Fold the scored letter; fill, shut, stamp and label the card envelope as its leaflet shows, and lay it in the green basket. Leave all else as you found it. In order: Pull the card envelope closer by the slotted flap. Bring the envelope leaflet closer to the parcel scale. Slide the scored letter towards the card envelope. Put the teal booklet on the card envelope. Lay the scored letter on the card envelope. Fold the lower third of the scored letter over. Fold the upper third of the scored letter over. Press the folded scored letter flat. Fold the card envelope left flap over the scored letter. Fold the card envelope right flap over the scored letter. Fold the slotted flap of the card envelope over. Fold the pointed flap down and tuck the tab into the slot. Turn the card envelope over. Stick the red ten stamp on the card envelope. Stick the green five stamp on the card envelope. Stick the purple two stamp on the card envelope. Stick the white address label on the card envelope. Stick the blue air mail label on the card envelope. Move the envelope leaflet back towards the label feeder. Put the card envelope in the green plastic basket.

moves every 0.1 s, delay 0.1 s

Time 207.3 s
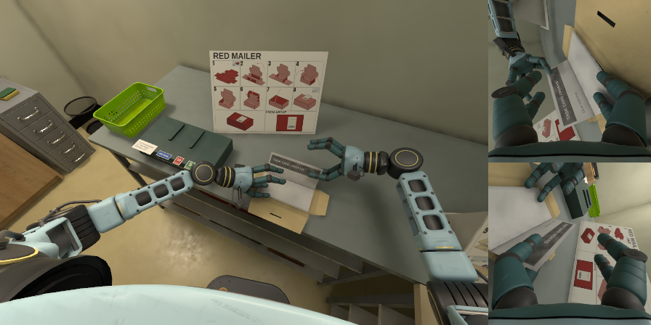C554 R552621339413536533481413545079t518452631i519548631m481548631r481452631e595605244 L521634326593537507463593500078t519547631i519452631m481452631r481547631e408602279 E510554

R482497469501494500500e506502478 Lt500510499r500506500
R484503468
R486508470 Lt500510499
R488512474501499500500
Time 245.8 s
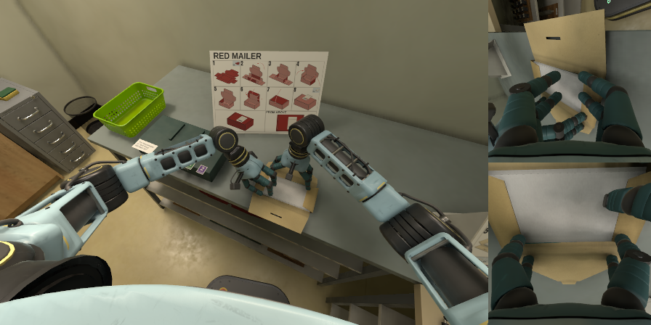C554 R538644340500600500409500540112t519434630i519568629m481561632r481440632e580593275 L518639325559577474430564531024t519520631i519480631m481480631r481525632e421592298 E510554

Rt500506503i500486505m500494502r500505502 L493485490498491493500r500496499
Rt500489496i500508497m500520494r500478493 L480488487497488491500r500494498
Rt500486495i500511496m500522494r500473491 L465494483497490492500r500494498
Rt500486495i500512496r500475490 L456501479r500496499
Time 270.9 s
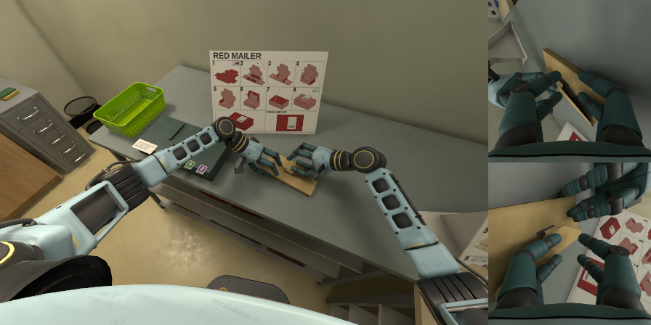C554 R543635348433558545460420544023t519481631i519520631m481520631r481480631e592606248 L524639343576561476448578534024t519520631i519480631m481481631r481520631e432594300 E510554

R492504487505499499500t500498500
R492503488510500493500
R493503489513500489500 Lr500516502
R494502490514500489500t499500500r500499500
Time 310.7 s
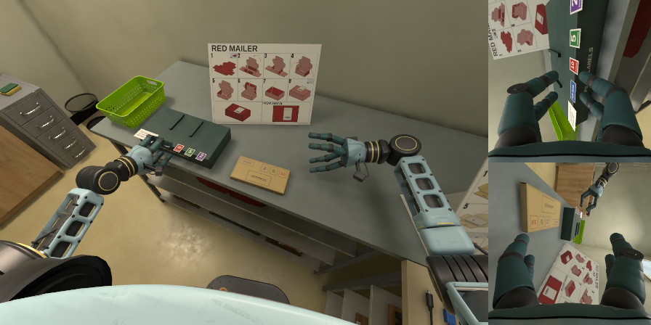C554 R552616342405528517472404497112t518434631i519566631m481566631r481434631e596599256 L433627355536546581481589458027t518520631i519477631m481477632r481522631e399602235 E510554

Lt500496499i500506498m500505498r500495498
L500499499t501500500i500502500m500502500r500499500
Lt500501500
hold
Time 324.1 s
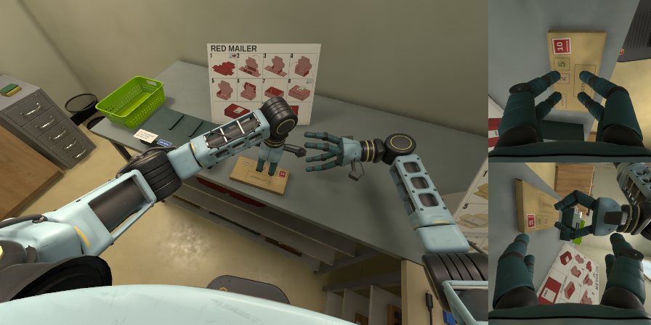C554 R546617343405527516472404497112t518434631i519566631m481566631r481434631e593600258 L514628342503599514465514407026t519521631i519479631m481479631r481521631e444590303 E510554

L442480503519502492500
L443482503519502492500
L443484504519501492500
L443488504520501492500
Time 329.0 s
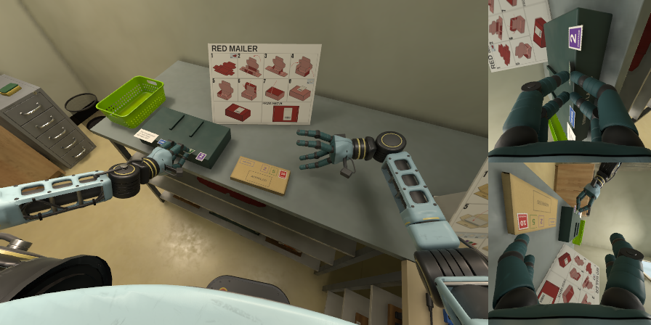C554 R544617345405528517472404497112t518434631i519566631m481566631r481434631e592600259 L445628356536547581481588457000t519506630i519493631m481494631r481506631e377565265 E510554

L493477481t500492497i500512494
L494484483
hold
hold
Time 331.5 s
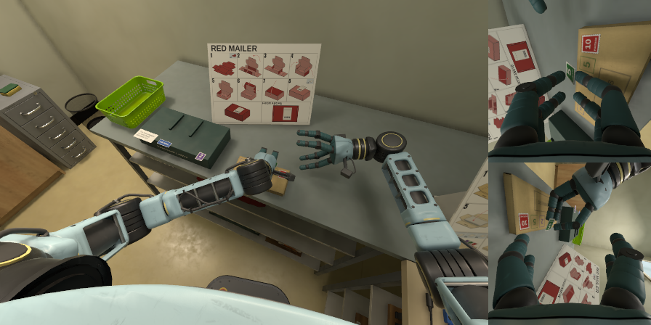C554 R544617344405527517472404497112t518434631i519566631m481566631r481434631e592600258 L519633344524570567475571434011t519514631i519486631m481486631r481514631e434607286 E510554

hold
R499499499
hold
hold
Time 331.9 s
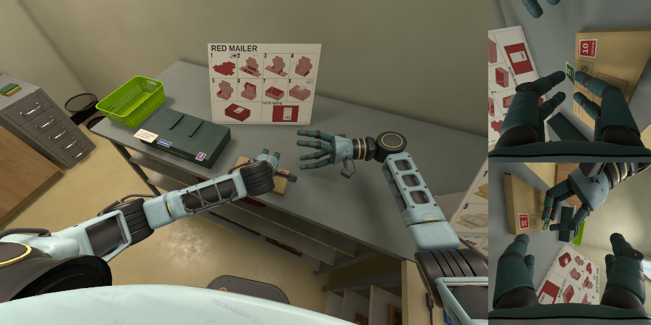C554 R544617344405527517472404497112t518434631i519566631m481566631r481434631e592600258 L520634344525571566475571434011t519514631i519486631m481486631r481514631e434607286 E510554

R499499499
L498500500
hold
R499499499
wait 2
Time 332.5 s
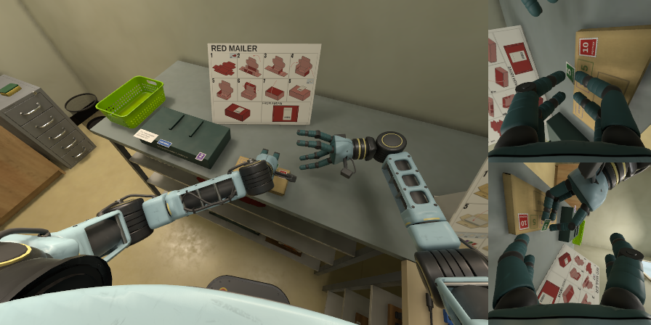C554 R544616344405527517472404497112t518434631i519566631m481566631r481434631e592600258 L519634345525571566475571434011t519514631i519486631m481486631r481514631e434607286 E510554

R499499499 L500505498500498500500
L500510498500497500500
L500514497500495500500
L500514497499495500500
L500510499493496502500
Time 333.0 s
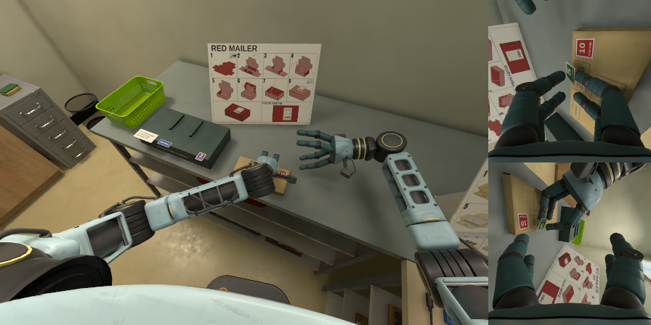C554 R544616344405527517472404497112t518434631i519566631m481566631r481434631e592600258 L520638344522571567478571433011t519514631i519486631m481486631r481514631e435608284 E510554

L500504501486498505500e514494511
L500500502482500507500e518490516
L500500501479500507500t500501500
L500499501479500507500
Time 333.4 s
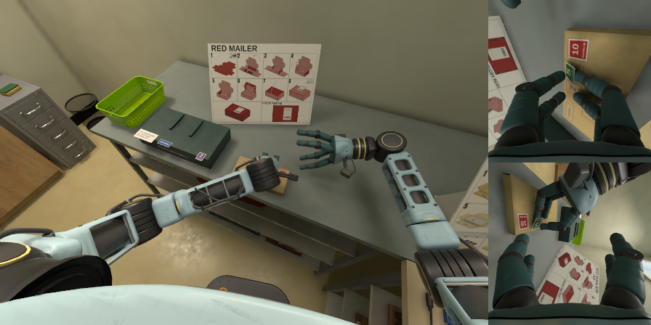C554 R544616344405527517472404497112t518434631i519566631m481566631r481434631e592600258 L520640345516582556476558422010t519513631i519486631m481486631r481513630e441606288 E510554

L500499501479500507500t500502501r500501501
L500500501479500507500t500503501
L500500501479500508500
L500501500479499508500t500503501
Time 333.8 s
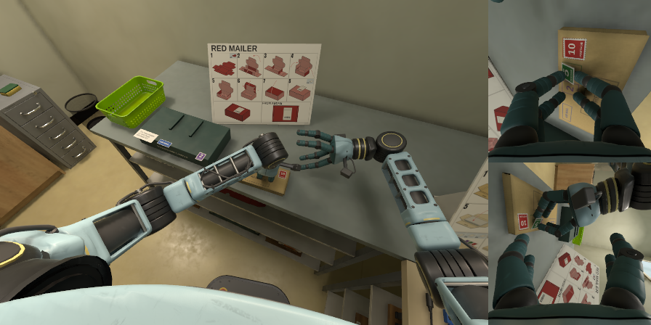C554 R544616344405527517472404497112t518434631i519566631m481566631r481434631e592600258 L520640345508594533472534410010t519512630i519486631m481486631r481513631e449601293 E510554

L500501500479499507500t500504501
L500502500479499507500
L500502500480500507500
L499501500486500505500t499504502
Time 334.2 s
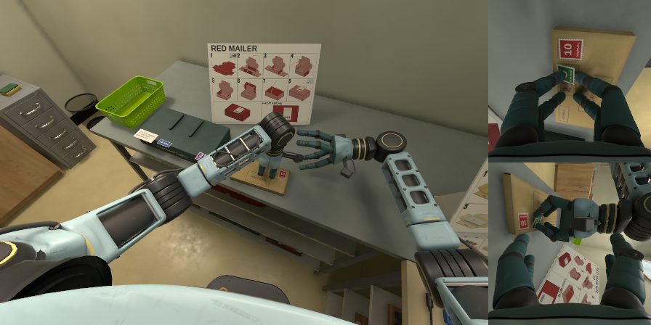C554 R544616344405528517472404497112t518434631i519566631m481566631r481434631e592600258 L520641345499600507471507405012t519514631i519486631m481486631r481514631e459594297 E510554

hold
Lt500501501
hold
Lt501500500
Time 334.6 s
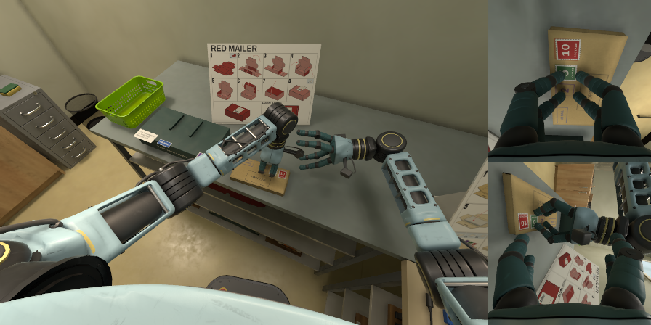C554 R544616344405527517472404497112t518434631i519566631m481566631r481434631e592600258 L520641344496600498471497404014t518516632i519486631m481486631r481514631e462592298 E510554

L499501499t500506500i500494500m500494500r500506500
L499501498t500508500i500492500m500493500r500507500
L498501497t500508499i500491500
L498501496t500506500i500492501
L497500496t500503500i500493501
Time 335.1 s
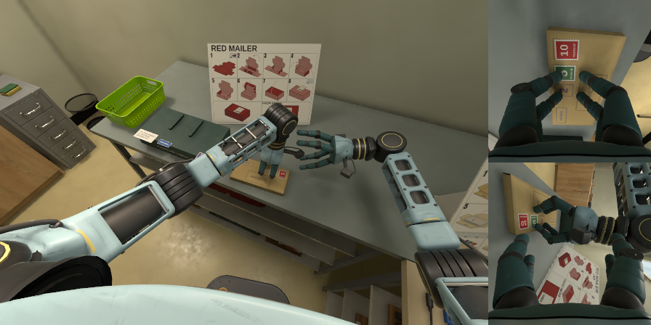C554 R544616344405527517472404497112t518434631i519566631m481566631r481434631e592600258 L520641344496600498471497404026t519523631i519481630m481480631r481520631e462592298 E510554

L497500497t500498500
L497500497t500498500i500497501m500501500r500499500
L498498497t500495499i500506499m500507498r500493498
L497496497t500492497i500513497m500512496r500488496
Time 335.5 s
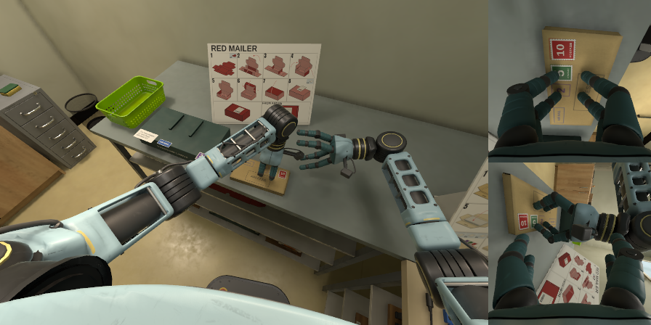C554 R544616344405527517472404497112t518434631i519566631m481566631r481434631e592600258 L519641343496600498471497404030t519523631i519477631m481480631r481520631e461593297 E510554

L497496495t500499500i500502500m500498500r500502500
L497497493i500497501
L497502493
L498505495
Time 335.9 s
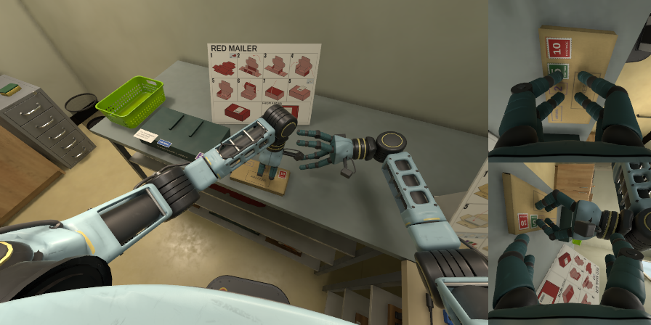C554 R544616344405527517472404497112t518434631i519566631m481566631r481434631e592600258 L519640341496600498471497404023t519520631i519481630m481481630r481519630e459595296 E510554

hold
hold
L499498499
L497492500
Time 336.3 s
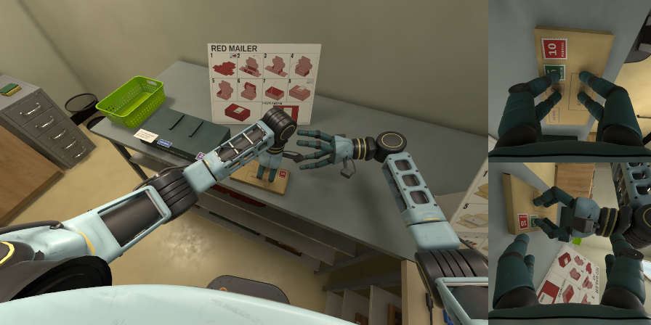C554 R544616344405527517472404497112t518434631i519566631m481566631r481434631e592600258 L518641340496600499471497404025t519521631i519479631m481479631r481521631e459595296 E510554

L489480503504501498500i500499501
R496499500 L479471507509501496500
R483499504 L467474505514502494500
R470499509 L459483501517502494500e446516492
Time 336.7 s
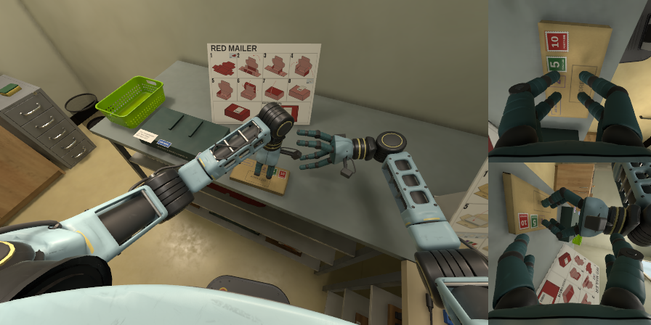C554 R543616344405527517472404497112t518434631i519566631m481566631r481434631e591600259 L514634342499600505470504405026t519521631i519478631m481479631r481521631e451597296 E510554

R473499508 L455490497519502493500
L455494495519502493500
R495499500 L456494494519502492500
L456495494519503492500
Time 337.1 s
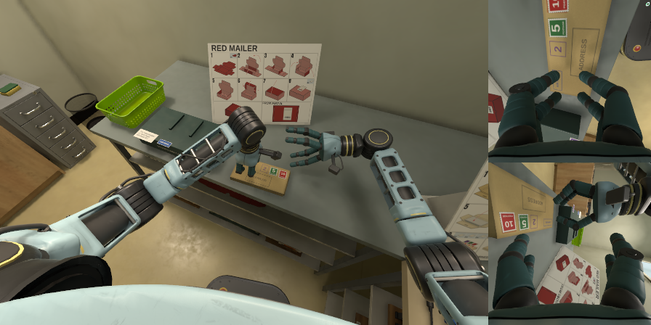C554 R536616347405528516472404497112t518434631i519566631m481566631r481434631e589601261 L500630342508596527469528409027t519521631i519478632m481479631r481521631e430603290 E510554

L456495495519503493500
L455496496519502493500
L455496498520502493500
L456497499520502492500
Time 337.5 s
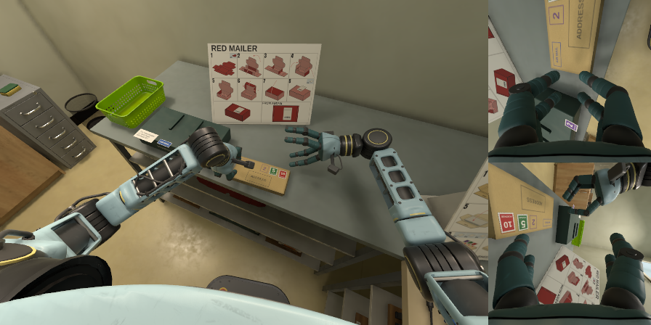C554 R536616347405527517472404497112t518434631i519566631m481566631r481434631e589601261 L485629341518586548471551419027t519521631i519478632m481479631r481521631e408602277 E510554

L457497500520503492500
L457498501520503492500
L457499503520502493500
L457500505520502493500
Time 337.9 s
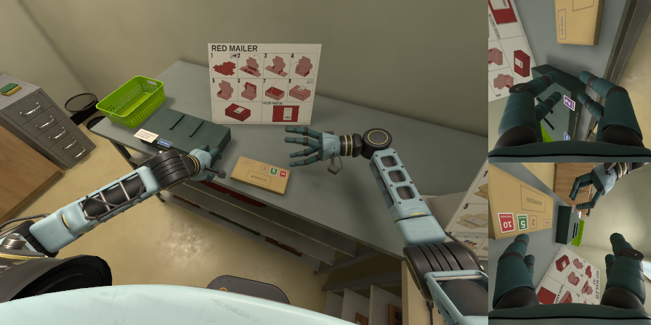C554 R536616347405527517472404497112t518434631i519566631m481566631r481434631e589601261 L469627343527569567475572435027t519521631i519478632m481479631r481521631e388591263 E510554

L458500505520503492500
L461501505519503493500
L473501502513503495500e490485476
L486501500
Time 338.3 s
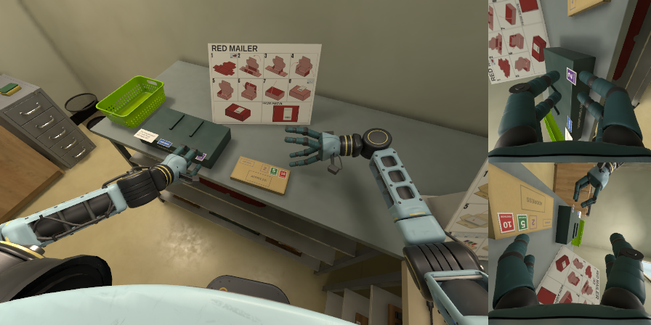C554 R536616347405528517472404497112t518434631i519566631m481566631r481434631e589601261 L455627345535550579480587454027t519521631i519478632m481479631r481521631e380580252 E510554

hold
hold
hold
R500499499
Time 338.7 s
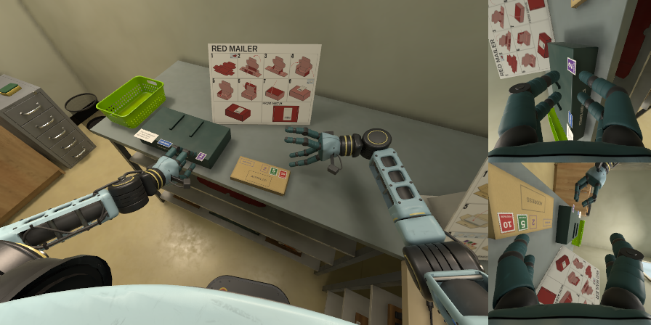C554 R536616347405528517472404497112t518434631i519566631m481566631r481434631e589601261 L453627345536547581481588457027t519521631i519478632m481479631r481521631e380580251 E510554

hold
L501499498
hold
hold
hold
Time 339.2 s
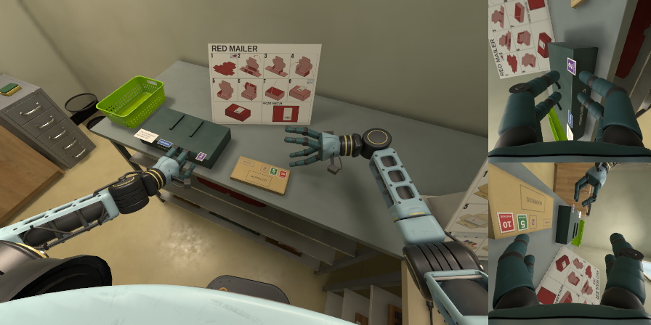C554 R536616347405528517472404497112t518434631i519566631m481566631r481434631e589601261 L453627345536547581481588457027t519521631i519478632m481479631r481521631e380580251 E510554

L503507506i500502499
L506514513t500496499i500507498m500505499r500494499
L508515516t500498500i500502500m500502500r500498500
L507512513t500496499i500506499m500506499r500494499
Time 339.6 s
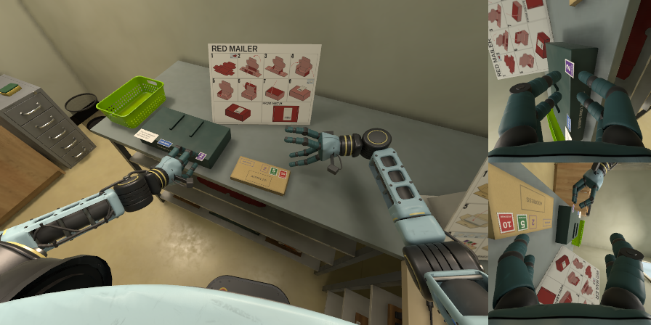C554 R536616347405528517471404497112t518434631i519566631m481566631r481434631e589601262 L455631349536547581481589457020t519519631i519482630m481481630r481518631e382585253 E510554

L504507507t500500501i500499501m500499501r500501501
Lm500499501
hold
Lt500501500
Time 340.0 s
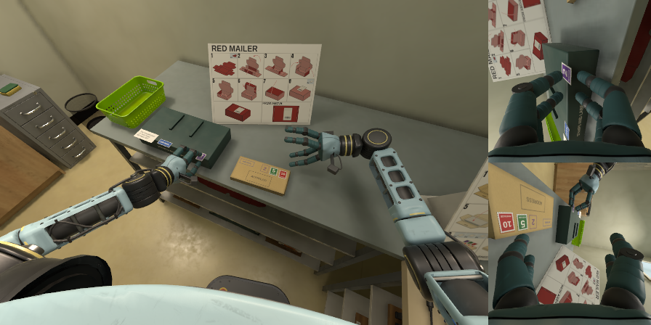C554 R536616347405528517472404497112t518434631i519566631m481566631r481434631e589601261 L456633351536547581481588457021t519519632i519482631m481482631r481518631e384587254 E510554

Li500499500r500501500
Lt500494500i500506500m500505500r500494500
L501498499i500506500
Lt500494500i500506500m500505500r500494500
Lt500494500i500506500m500505500r500494500
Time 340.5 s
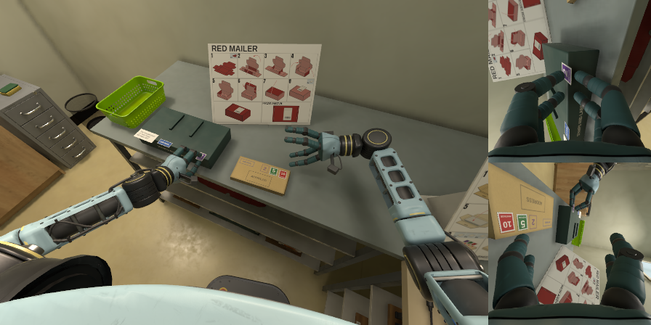C554 R536616347405528517472404497112t518434631i519566631m481566631r481434631e589601261 L456633351536547581481588457010t519513632i519487631m481486631r481513631e384587254 E510554

L500500499t500494500i500506500m500505500r500494500
Lt500494500i500506500m500505500r500494500
L500499499t500495500i500506500m500505500r500494500
Lt500499500i500501500m500505500
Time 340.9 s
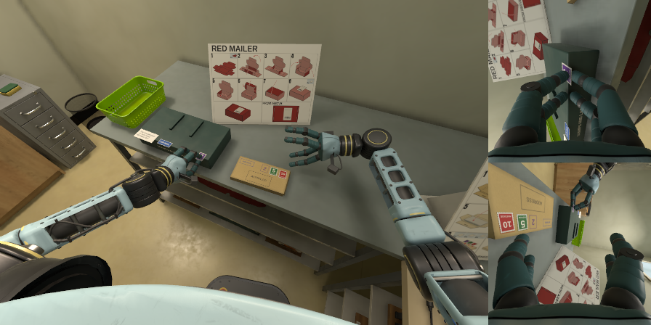C554 R536616347405528517472404497112t518434631i519566631m481566631r481434631e589601261 L456633351536547581481588457000t519507632i519492632m481491631r481507632e384587254 E510554

Lt500496498i500505498m500503499r500497498
L500496500t500493496i500510495m500507496r500492495
L500492500t500490495i500514493m500511494r500488493
L500485500i500515493m500512494r500488494
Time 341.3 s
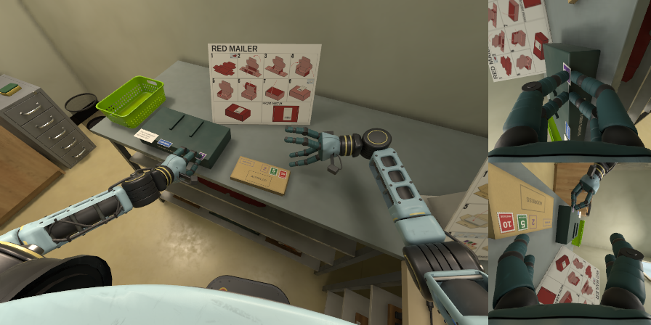C554 R536616347405528517472404497112t518434631i519566631m481566631r481434631e589601261 L456632351536547581481588457000t519505631i519493631m481493631r481505630e383586254 E510554

L499480497
L496477490i500514493
L494477484
L495483486
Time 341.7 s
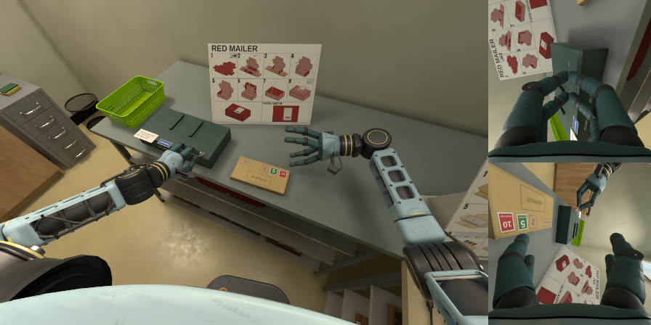C554 R536616347405528517472404497112t518434631i519566631m481566631r481434631e589601261 L455625349536547581481588457000t519505631i519493631m481493631r481505630e380579254 E510554

hold
hold
hold
hold
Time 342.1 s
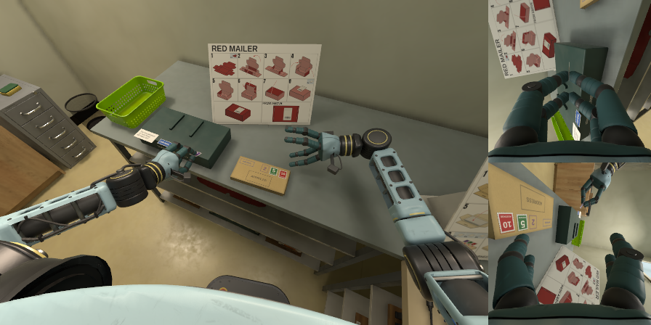C554 R536616347405528517472404497112t518434631i519566631m481566631r481434631e589601261 L454622347536547581481588457000t519505631i519493631m481493631r481505630e379577254 E510554

R501500499 L520499499497499501500t500495498i500511495m500508496r500491496
R502500499 L540498499495498502500t500498500i500504499m500503499r500497499
L556497500493498503500t500501500i500499500m500499500r500501500
L561498499492499504500t500503500i500497500m500497500r500503500
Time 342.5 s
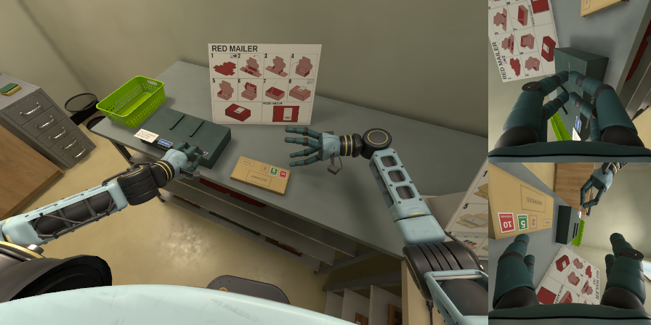C554 R536617348405528517471404497112t518434631i519566631m481566631r481434631e589601262 L464622347533551579481586453000t519506631i519492632m481492631r481506631e385587259 E510554

L562500499491500503500t500505500i500495500m500495500r500505500
L562502499491500503500t500508500i500494499m500495500r500507500
L561505499492499503500t500506500i500496499
L560508499492499503500
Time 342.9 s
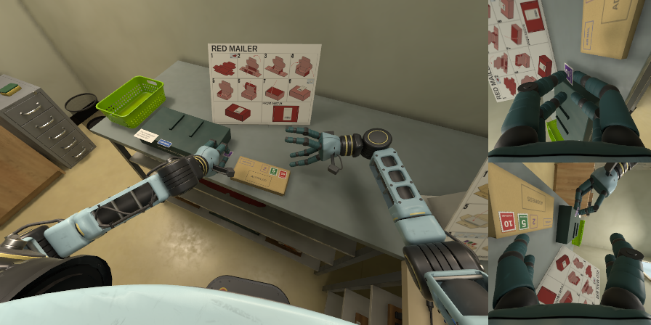C554 R536617347405528517471404497112t518434631i519566631m481566631r481434631e589601261 L486624347530560574478580444010t519513631i519487631m481487631r481512631e404603269 E510554

L559510499492499503500r500502500
L558512499492499503500e560515524
L551519498493499503500
L541525499495499502500
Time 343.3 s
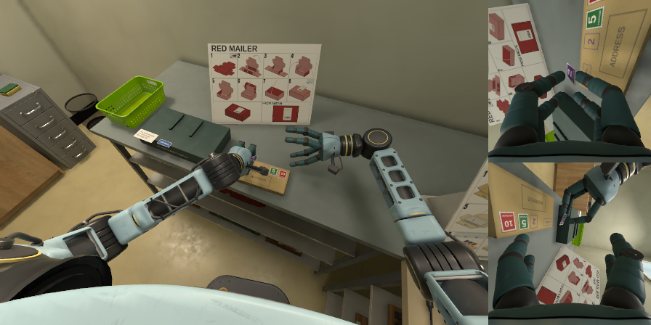C554 R536617347405528517472404497112t518434631i519566631m481566631r481434631e588600261 L506629347526568568476573436012t519514631i519486631m481486631r481514631e425610277 E510554

L525521499497499501500
L511511499
hold
hold
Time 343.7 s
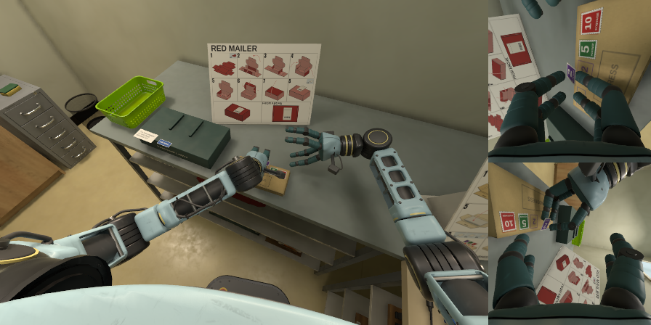C554 R536616347405528517472404497112t518434631i519566631m481566631r481434631e588601261 L512634347524570567475571434012t519514631i519486631m481486631r481514631e431611278 E510554

hold
hold
hold
L498500499
L498500500
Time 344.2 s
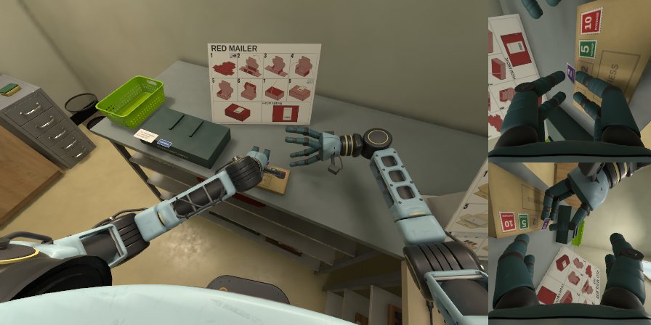C554 R536616347405527517472404497112t518434631i519566631m481566631r481434631e588600261 L512634347525570567475571434012t519514631i519486631m481486631r481514631e431611278 E510554

hold
hold
hold
L500505499
L500510499
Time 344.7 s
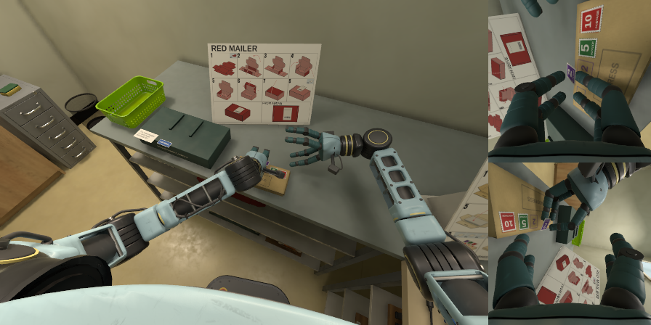C554 R536616347405527517472404497112t518434631i519566631m481566631r481434631e588600261 L512634347525570567475571434012t519514631i519486631m481486631r481514631e431611278 E510554

L501514498500499500500
L501513498499499500500
L500509499493499503500
L500504501486499506500
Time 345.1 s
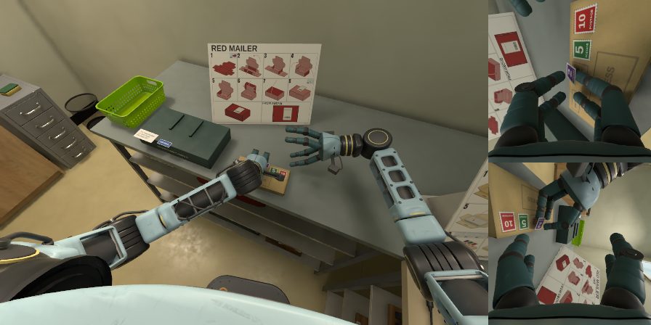C554 R536616347405528517472404497112t518434631i519566631m481566631r481434631e588601261 L512639347524571566476570433012t519514631i519486631m481486631r481514631e432612277 E510554

L500501502481499508500
L501500502479500508500
L501500501479500508500
L501500501479500508500
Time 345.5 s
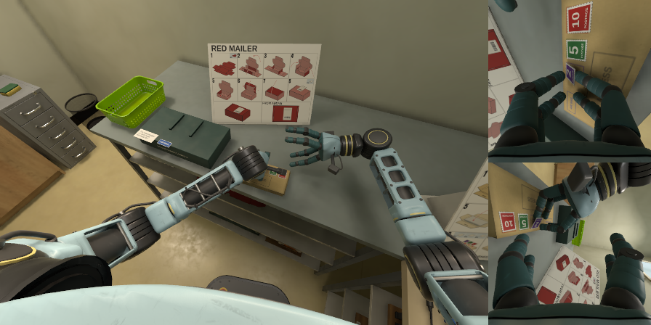C554 R536616347405528517472404497112t518434631i519566631m481566631r481434631e588601261 L512640348516586549471552420011t519513630i519486631m481486631r481513631e440609283 E510554

L500500500479500508500t500502501
L500500500479500509500t500503501
L500501501480500509500
L500501501480499509500
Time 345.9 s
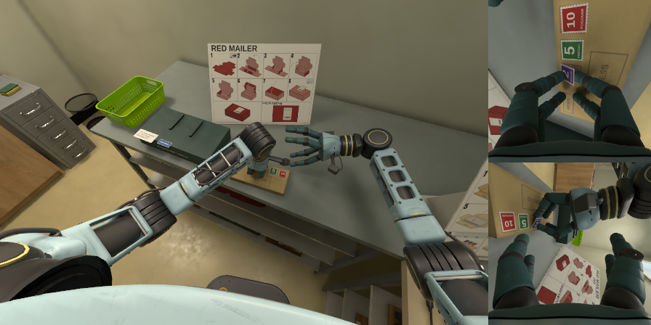C554 R536616347405528517472404497112t518434631i519566631m481566631r481434631e588601261 L512640348507596526467526409010t519512630i519486631m481486631r481513631e450603290 E510554

L500501501480499508500t500504501
L500501500480499508500t500505502
L499501499486500505500
L499502498493500503500
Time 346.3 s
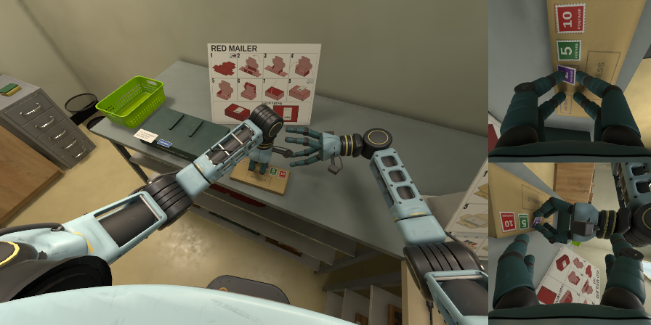C554 R536616347405528517472404497112t518434631i519566631m481566631r481434631e588601261 L513641348497600502467501406015t519516632i519485631m481486631r481514631e459596296 E510554

Li500501501
L499501499t499499500
hold
Lt500505499i500495500m500493500r500507500
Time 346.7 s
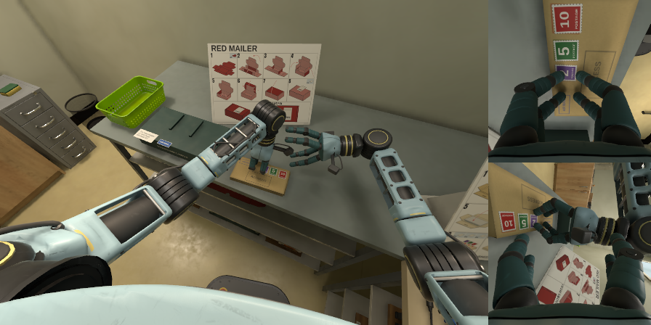C554 R536616347405527517472404497112t518434631i519566631m481566631r481434631e588601261 L512641347496600498467496406015t518516632i519485631m481486631r481514631e459595296 E510554

L499501499t500507499i500492500
L498501497i500491500m500494500r500506500
L498501497t500501500i500491501
L498500497i500492501
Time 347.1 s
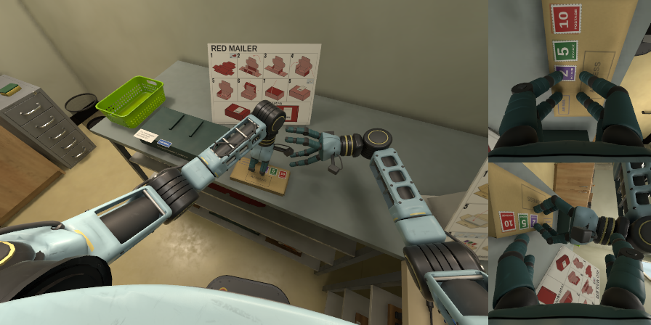C554 R536616347405527517472404497112t518434631i519566631m481566631r481434631e588601261 L512641347495600498467496406025t518522631i519481630m481480631r481520631e459595296 E510554

L498500497
L498500497
L498498497i500496501
L497496496
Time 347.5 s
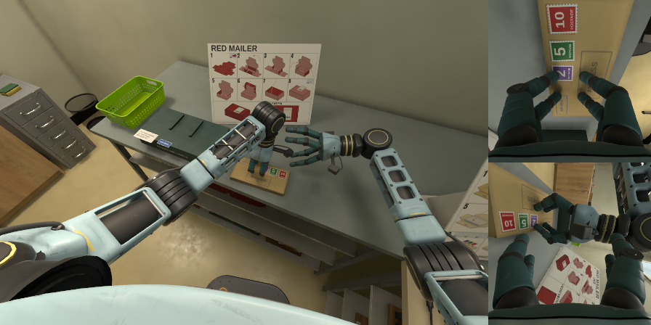C554 R536616347405527517472404497112t518434631i519566631m481566631r481434631e588601261 L512641346495600498466496406028t518521631i519477631m481479631r481521631e458596295 E510554

L496496495i500499501
L496498493i500502500
L497502493i500504500
L498505495
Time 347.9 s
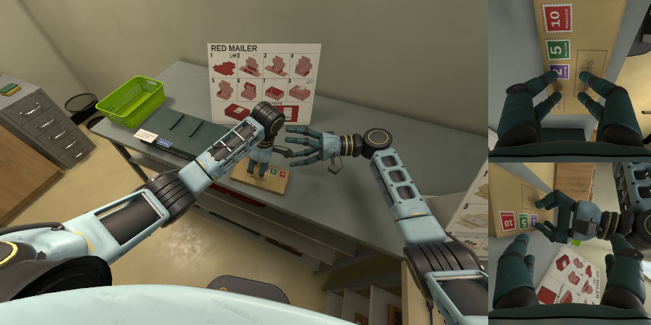C554 R536616347405527517472404497112t518434631i519566631m481566631r481434631e588601261 L511640344495600498467497406029t518521631i519476631m481479631r481521631e457598294 E510554

hold
Li500502500
L499498499
L497492500
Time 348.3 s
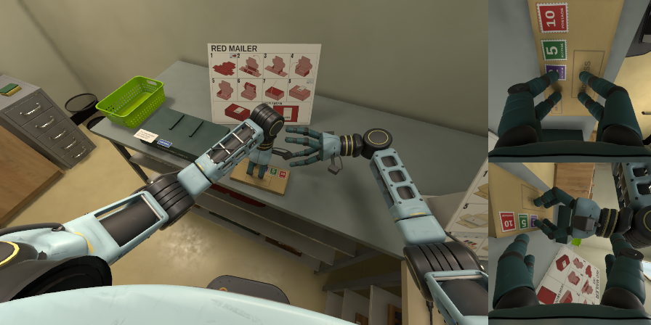C554 R536616347405527517472404497112t518434631i519566631m481566631r481434631e588601261 L511641344496600499467497406028t518521631i519477631m481479631r481521631e457598294 E510554

L490478505502500499500i500503500
R498499497500501500500 L480465511505501498500i500501500e483494510
R489499490500506500500 L467462513508501497500
R480500482500511500500 L456466511510501496500
